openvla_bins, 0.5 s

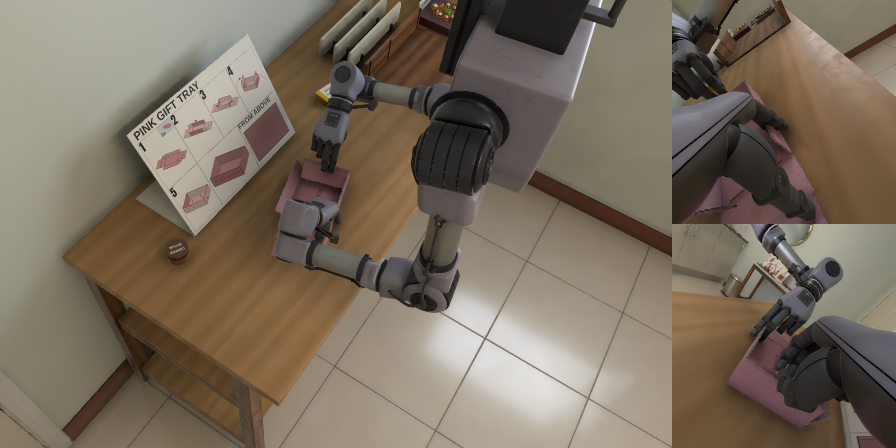R -14 -152 1606, -17 81 56, -22 53 -82, 0, tips 17 51 114, 22 67 125, 5 66 125, -11 40 66, -27 37 60. L -23 23 1530, 0 57 82, -41 75 -52, 90, tips 16 9 124, 25 -96 127, 5 -97 124, -11 -40 65, -27 -38 58. Base. Camera 1292, 7 -56 -82

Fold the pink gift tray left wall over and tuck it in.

131 128 134 177 156 109 0 129 145 122 127 115 124 128 117 124 128 128 124 128 128 125 128 128 128 128 128 128 237 128 128 128 128 128 128 128 128 128 128 128 128 128 128 128 128 128 128
